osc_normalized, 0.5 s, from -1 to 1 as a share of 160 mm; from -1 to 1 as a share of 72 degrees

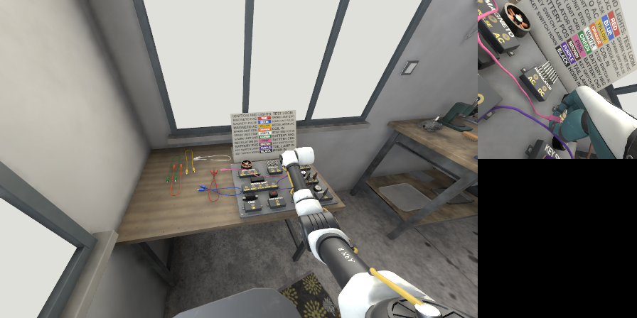R 618 -457 62, 0 -32 -95, 100 3 -1, 0, tips 16 36 124, 16 59 125, 7 45 62, -10 43 56, -22 42 51. Base. Camera 77 -10 666, 74 -20 -64, -25 -97 1

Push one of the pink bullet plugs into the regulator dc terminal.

[0.000, -0.005, -0.164, -0.002, 0.000, 0.001, 1.00, 0.000, 0.000, 0.000, 0.000, 0.000, 0.000, 0.000, 0.000, 0.000, 0.000, 0.000, 0.000, 0.000, 0.000, 0.000, 0.000, 0.000, 0.000]
